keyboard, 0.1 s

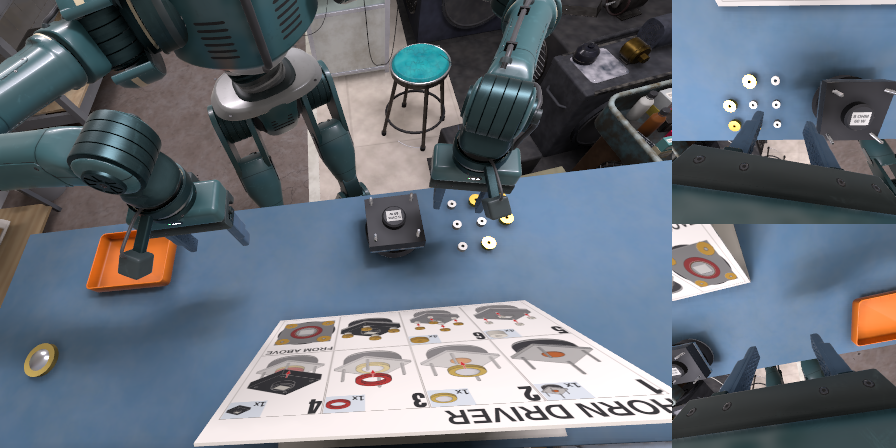R -236 423 197, -1 100 1, -100 -1 -8, 72. L 142 492 274, 0 100 0, -98 0 18, 56. Base. Camera 587, -12 89 45, 99 13 0

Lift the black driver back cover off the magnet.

L> a20 r3 s2 q2
